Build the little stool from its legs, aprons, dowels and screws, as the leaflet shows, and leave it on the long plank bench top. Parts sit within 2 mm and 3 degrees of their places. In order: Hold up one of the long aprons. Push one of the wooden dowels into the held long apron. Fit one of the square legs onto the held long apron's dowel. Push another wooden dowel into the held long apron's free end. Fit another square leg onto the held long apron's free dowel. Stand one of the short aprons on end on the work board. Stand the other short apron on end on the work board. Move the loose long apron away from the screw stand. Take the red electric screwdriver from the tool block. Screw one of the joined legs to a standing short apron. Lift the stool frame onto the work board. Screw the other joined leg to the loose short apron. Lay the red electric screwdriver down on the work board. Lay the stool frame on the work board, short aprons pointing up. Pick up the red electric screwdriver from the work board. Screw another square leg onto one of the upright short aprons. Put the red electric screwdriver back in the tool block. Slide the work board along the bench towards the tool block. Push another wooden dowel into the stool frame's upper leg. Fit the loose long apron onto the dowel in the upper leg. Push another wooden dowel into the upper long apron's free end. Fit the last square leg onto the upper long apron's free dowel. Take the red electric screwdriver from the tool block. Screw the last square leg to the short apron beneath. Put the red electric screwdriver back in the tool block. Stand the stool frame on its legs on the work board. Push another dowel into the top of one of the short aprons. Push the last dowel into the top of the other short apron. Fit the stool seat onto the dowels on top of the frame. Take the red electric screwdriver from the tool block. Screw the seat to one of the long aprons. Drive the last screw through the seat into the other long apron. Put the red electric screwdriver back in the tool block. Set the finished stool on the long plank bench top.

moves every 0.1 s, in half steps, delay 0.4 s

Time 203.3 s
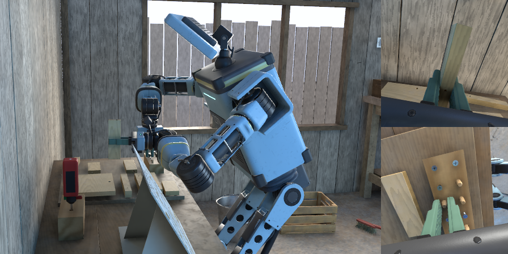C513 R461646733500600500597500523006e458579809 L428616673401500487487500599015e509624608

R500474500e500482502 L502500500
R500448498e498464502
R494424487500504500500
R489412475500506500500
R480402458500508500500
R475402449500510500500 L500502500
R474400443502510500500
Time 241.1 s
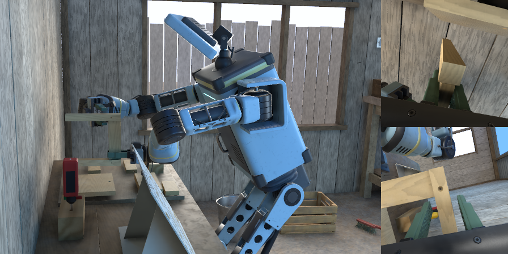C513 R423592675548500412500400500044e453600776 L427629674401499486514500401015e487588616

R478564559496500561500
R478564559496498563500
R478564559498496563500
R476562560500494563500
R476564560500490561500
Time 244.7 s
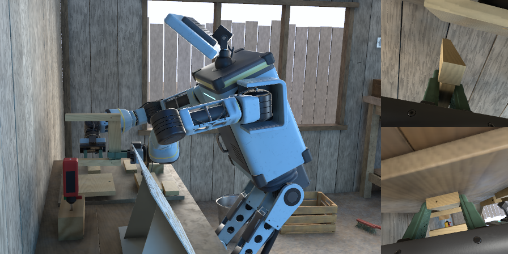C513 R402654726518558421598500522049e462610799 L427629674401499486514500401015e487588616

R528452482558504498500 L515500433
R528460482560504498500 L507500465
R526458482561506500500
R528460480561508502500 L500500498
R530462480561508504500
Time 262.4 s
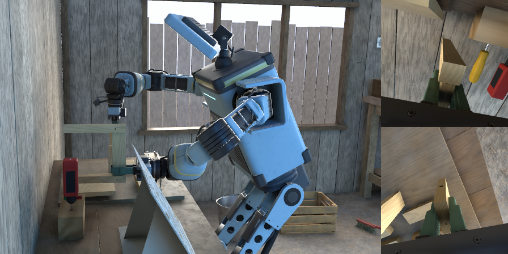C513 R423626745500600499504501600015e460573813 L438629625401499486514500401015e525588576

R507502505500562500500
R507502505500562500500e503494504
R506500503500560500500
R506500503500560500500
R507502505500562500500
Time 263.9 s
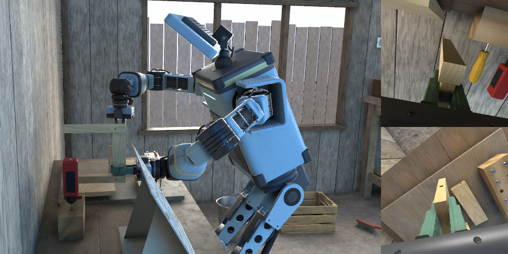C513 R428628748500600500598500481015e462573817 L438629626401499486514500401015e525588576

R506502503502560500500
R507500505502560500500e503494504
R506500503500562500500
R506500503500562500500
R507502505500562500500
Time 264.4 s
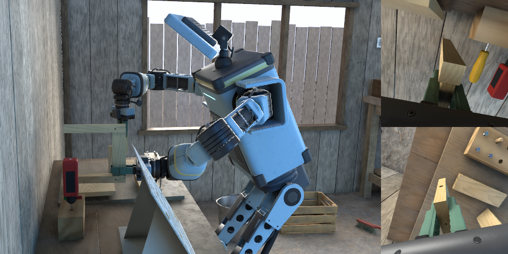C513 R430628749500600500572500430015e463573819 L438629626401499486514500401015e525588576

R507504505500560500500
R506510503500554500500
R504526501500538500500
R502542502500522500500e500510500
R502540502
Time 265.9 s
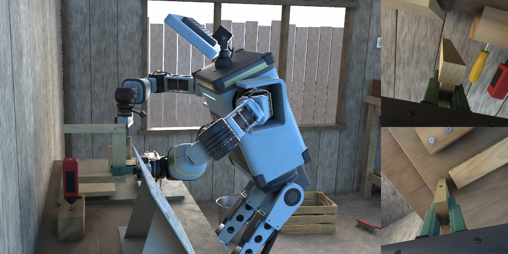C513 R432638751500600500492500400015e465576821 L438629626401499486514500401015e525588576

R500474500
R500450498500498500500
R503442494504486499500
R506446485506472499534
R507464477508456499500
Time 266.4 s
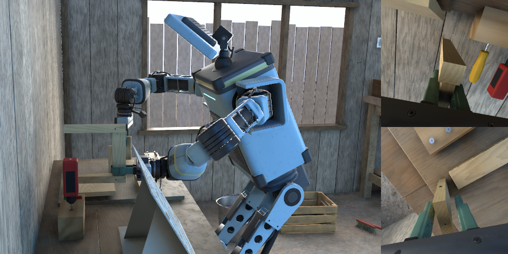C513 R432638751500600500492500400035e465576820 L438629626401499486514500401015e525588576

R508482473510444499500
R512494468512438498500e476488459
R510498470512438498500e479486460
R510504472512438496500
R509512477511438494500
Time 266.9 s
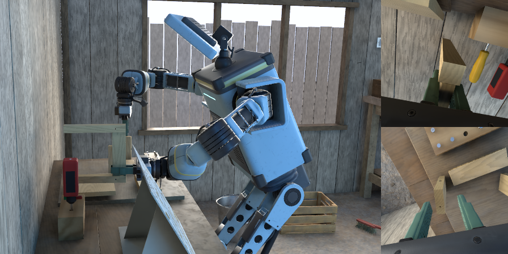C513 R434625747500600505517505402059e461571815 L438629626401499486514500401015e525588576

R507520479513440492500
R506526481513440492500
R508530481513438490500
R506530483513438490500
R506532483513440488500e487504463
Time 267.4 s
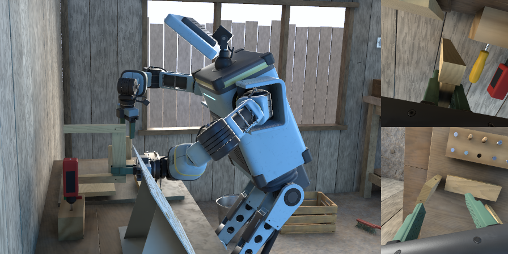C513 R436625740497599514564513424069e457569807 L438629626401499486514500401015e525588576

R506532483515440488500
R506530483514442486500
R506530485512444486500
R504526487511452489500
R505518489509464491500
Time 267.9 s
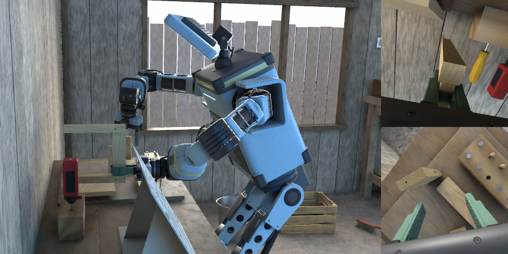C513 R438633735495597525595512473069e453572797 L438629626401499486514500401015e525588576

R503510494505480495500
hold
hold
hold
R500518502
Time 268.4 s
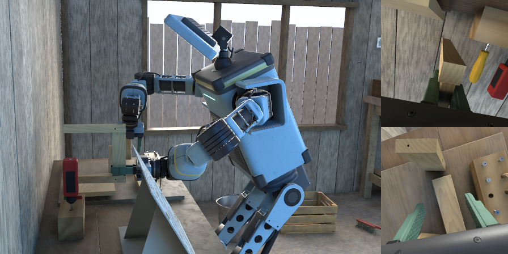C513 R439640731492594533598501520069e451574789 L438629626401499486514500401015e525588576

R500538502
R500550502
R498548502
R500544502
R500538500
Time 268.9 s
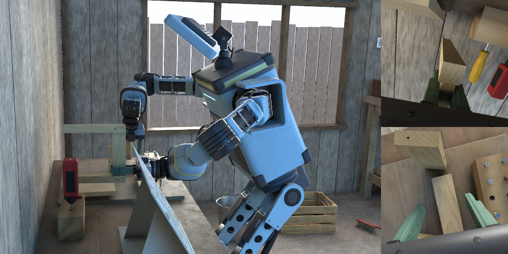C513 R439643731491594533597501522069e451575788 L438629625401499486514500401015e525588576

R502524500
hold
hold
R500498500498500498464
hold
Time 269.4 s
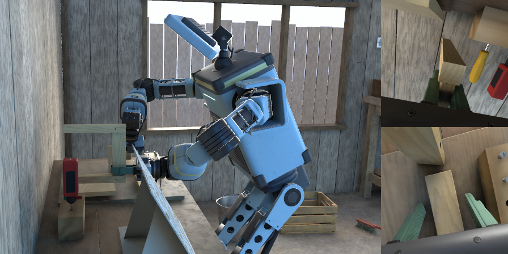C513 R439655732491594533597501522069e451582787 L438629626401499486514500401015e525588576

R500500500500500500500
hold
hold
hold
hold
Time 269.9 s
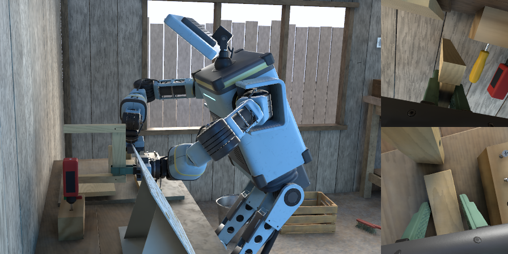C513 R439655732492594533597501522044e451582787 L438629626401499486514500401015e525588576

hold
R500472500
R500442500
R498412500498504502500e501448510
R498396500498510502500
R498382498497514504500e505426507
R498382498495520505500e509416507
R487390496491534507500e511426511
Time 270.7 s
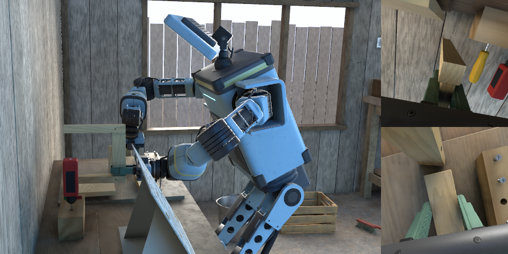C513 R439649731492594533597501522044e451579788 L438629626401499486514500401015e525588576

R479410491487548510500
R470446488485556510500
R466474486485560510500
R466494486485560510500
R466498484485558510500
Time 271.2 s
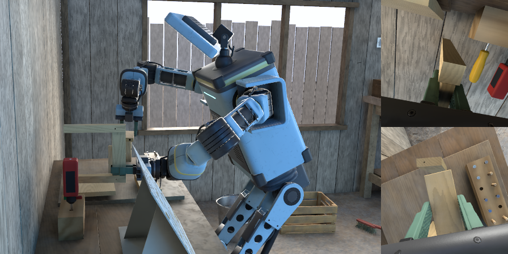C513 R438619731493595529600506505044e453560791 L438628625401499486514500401015e525587576

R464500485485560510500
R464502485485560508500
R466502486487560506500e500498498
R466500486486560504500
R466500484486560502500
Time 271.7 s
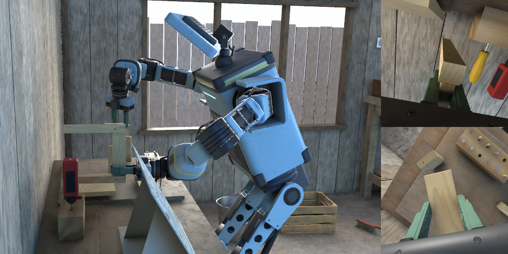C513 R429612727497598518587511451044e453559791 L438629626401499486514500401015e525587576

R466500484486562502500
R464502485488562500500
R464500485488560498500
R466500484490560497500
R466500486489560495500
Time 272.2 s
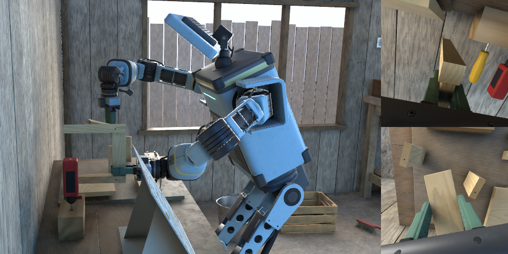C513 R419612723500600504541504409044e452560790 L438629626401499486514500401015e525588576

R466498484489562493500
R464500485489560493500
R464500485491560491500
R466500486490560489500
R466500484490560487500
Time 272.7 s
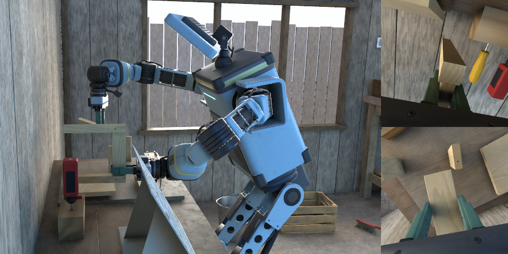C513 R410612719503600494490494401044e451562787 L438629625401499486514500401015e525588576

R466500484490560487500
R466508484492560485500
R468524486492558485500
R472560488492554485500
R479592491492548487500
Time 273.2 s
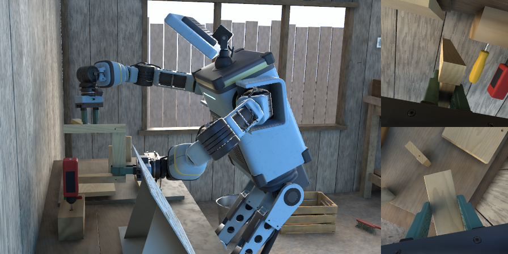C513 R401612715506598482438489423044e450564781 L438629626401499486514500401015e525588576

R489614495494536489500
R498616498497524492500
R502602500497514496500
R502584500498510498500
R500560500
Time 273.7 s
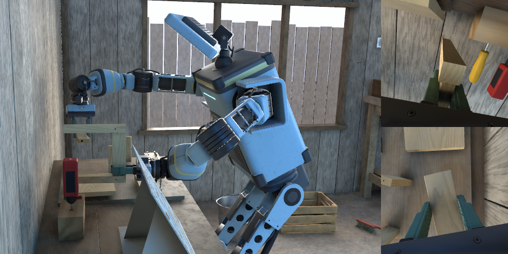C513 R393624712507595471407496465044e449572776 L438629626401499486514500401015e525588576

R500544500500502500500
R500534500
R502532500
R500518500
R500506500
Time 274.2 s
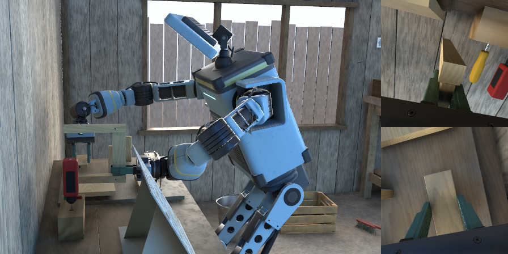C513 R392649711507594467402500478044e450585775 L438629626401499486514500401015e525588576

hold
hold
R500500500500500500500
hold
hold
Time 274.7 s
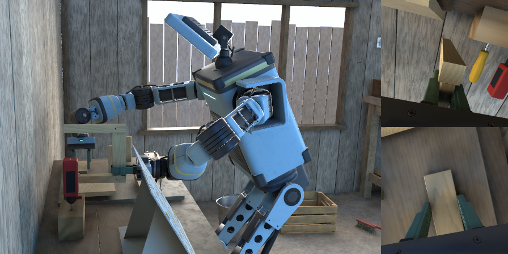C513 R392654711506594467402499478044e450588773 L439629626401499486514500401015e525588576

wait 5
R500500500500500500514 L500458500
R500496500 L500416500
R500480502500500498500 L500386500e526444482
R502462502 L502376502e526438484
R501446504 L502368500e530440486
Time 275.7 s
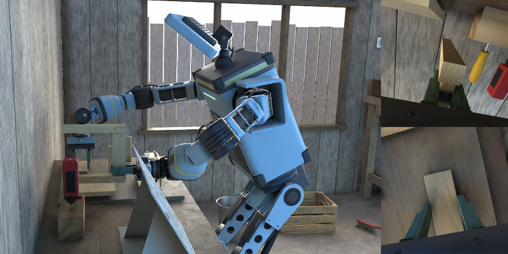C513 R392654711506594467402499479044e450588774 L438629626401499486514500401015e525588576

R503438508 L500370502500500502500e529444488
R507426523 L500370500e524442495
R513418539 L500372500e524444495
R515414554502500500500 L502384502
R518408558 L502404502
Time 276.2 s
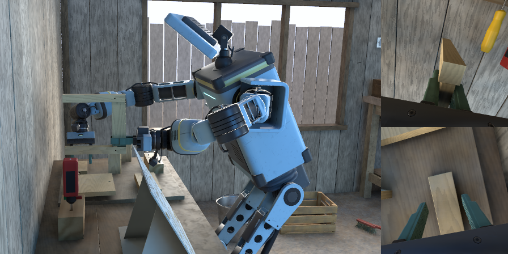C513 R392646712507594467402500479058e450583777 L438596625401500486514500401015e533571571

R520408558 L500446500
R520410556 L500480500
R516424548
R513440539
R507468521
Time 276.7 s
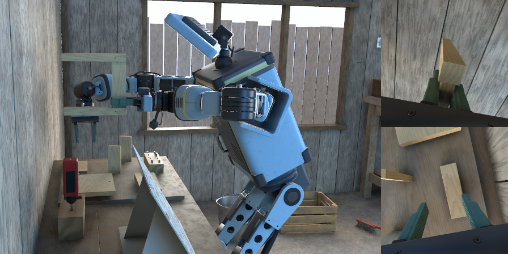C513 R396625723507594468402500479058e451573790 L438568626401499486514500401015e538560571

R503488508
hold
hold
hold
R500498500 L500496500
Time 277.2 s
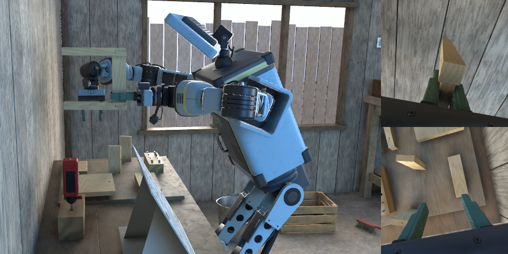C513 R400607734507594467402500479058e455565801 L439566626401499486514500401015e538560571

R500484498500500502500e500500498 L500484502e499526496
R500468498e501498496 L502466502498500502500e497552494
R500462500e503494492 L502462500e498556498
R498472500e505494489 L499472496e499550504
R498498500500500498500e501510490 L498494498500500500500e497556508
R500512500e499518494 L498506500e497544506
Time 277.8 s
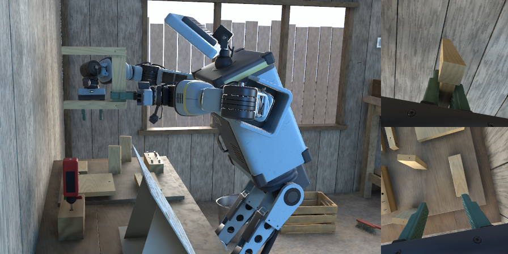C513 R400606734507594468402500478058e455565801 L438565626401499486514500401015e538562570

L498504500
hold
hold
R500498500
hold
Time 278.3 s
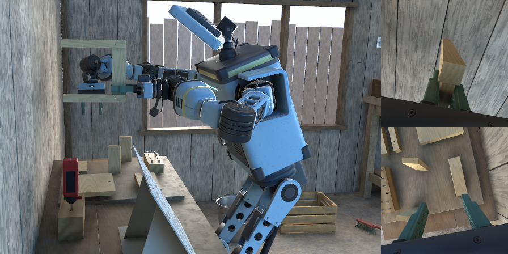C513 R400602734508594467402500478058e455566798 L438560625401499486514500401015e537575571

B500502500
B500505500
B499508500
B499511500
B498514500
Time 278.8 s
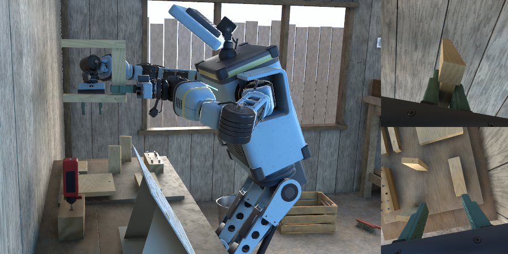C513 R400601734507594467402500478058e455566798 L438560626401499486514500401015e537575571

B498517500
B498520500
B498523500
B498525500
B497527500
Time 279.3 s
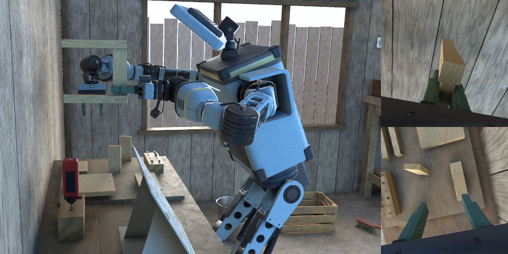C513 R402601729507594467402500478058e457566794 L440560620401499486514500401015e538575567

B497529500
B497532500
B497534500
B496536500
B496537500
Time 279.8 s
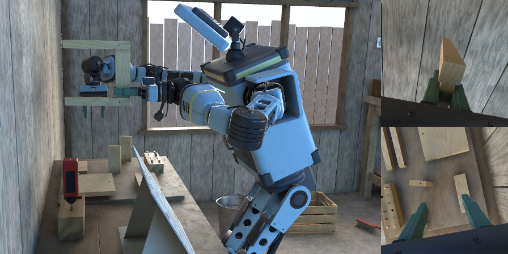C513 R406601716507594467402500478058e461566782 L444560608401499486514500401015e542575555

B496537500
B496538501
B496539501
B496540500
B496540500
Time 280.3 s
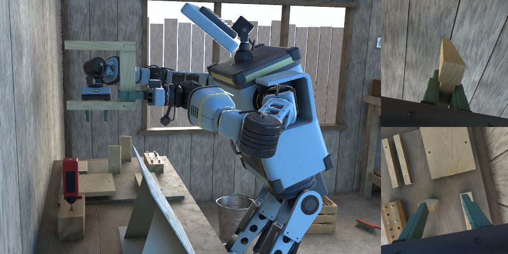C513 R412601698507594467402500478058e467566764 L451560590401499486514500401015e548575537

B496540500
B496540500
B496539500
B496538500
B497537500
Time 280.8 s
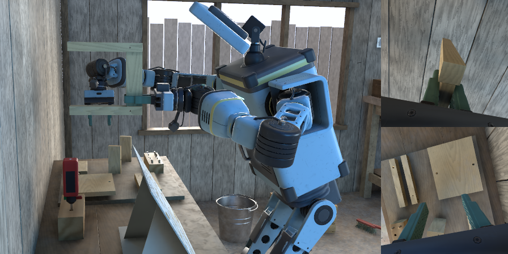C513 R419601678507594467402500478058e474566744 L458560569401499486514500401015e556575517

B497536500
B497534500
B496532500
B497530500
B497528500
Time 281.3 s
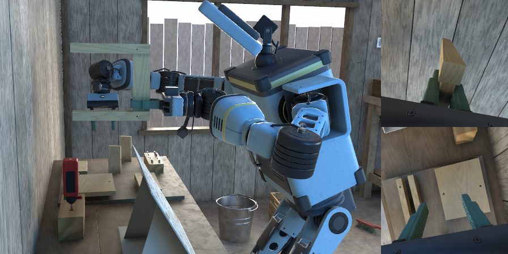C513 R426601658507594467402500478058e481566725 L465560550401499486514500401015e563575498

B497526500
B498524500
B498521500
B498517500
B498514500
